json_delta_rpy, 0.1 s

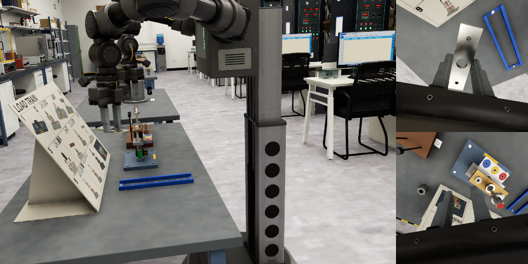R 416 -74 1010, -1 0 -100, -73 69 1, 28. L 462 371 996, 1 0 -100, -69 -73 -1, 30. Base. Camera 351 1436 1242, -13 -96 -25, -99 14 -5

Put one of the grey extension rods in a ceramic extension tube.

{"right": {"position": {"x": 4.3, "y": -20.6, "z": -4.8}}, "left": {"position": {"x": -10.0, "y": -20.3, "z": 5.9}, "rotation": {"roll": 0.1, "pitch": 0.1, "yaw": -3.6}, "grip": 0.00}}
